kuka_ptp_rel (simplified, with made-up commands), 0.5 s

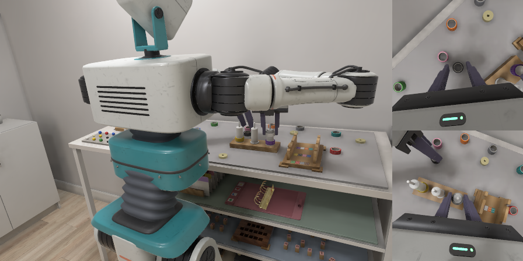R joints 83 55 -86 119 -114 74 -129, 499 -197 87, 41 11 -91, 26 -97 0, 36. L joints 91 1 -101 57 -93 63 -151, 620 -52 58, 29 -17 -94, -50 -87 0, 53. Torso joints 360. Base. Camera -515 -503 476, 79 52 -33, 52 -85 -9

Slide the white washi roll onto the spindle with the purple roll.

R: PTP_REL {A1 -1.98, A2 -0.20, A3 -1.08, A4 -0.44, A5 -2.45, A6 -1.79, A7 0.53}
R: GRIP(34.2)
